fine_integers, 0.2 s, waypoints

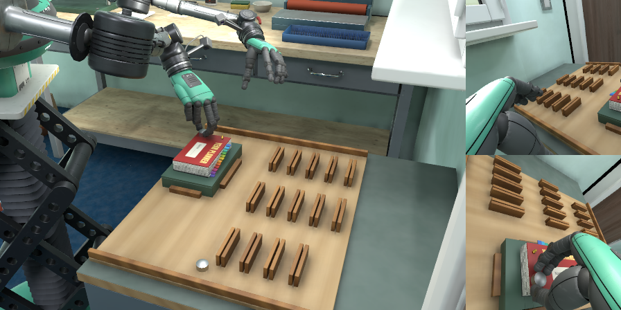R 427 -27 86, 2 -3 -100, 60 -80 4, 19, tips 15 31 124, 24 63 125, 7 66 125, -11 43 56, -22 42 51. L 573 129 136, -14 -61 -78, -55 71 -45, 96, tips 15 12 123, 21 -106 124, 4 -106 125, -13 -107 122, -28 -104 102. Base. Camera 446 -974 580, 5 86 -52, 100 -6 0
42731,-2728,8606,29485,9811,156,1866,1548,3102,12358,2399,6294,12472,661,6640,12485,-1051,4313,5580,-2204,4203,5110,57343,12907,13623,7146,-26022,8321,9600,1509,1201,12308,2107,-10569,12422,399,-10624,12529,-1252,-10687,12156,-2813,-10440,10220,0,0,0

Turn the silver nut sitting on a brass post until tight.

42650,-2868,8771,27416,14673,240,1916,1554,3085,12363,2390,6249,12460,659,6619,12474,-1073,4347,5555,-2163,4200,5115,57316,12855,13671,7142,-26033,8319,9600,1509,1201,12308,2107,-10569,12422,399,-10624,12529,-1252,-10687,12155,-2814,-10440,10220,3,2,0
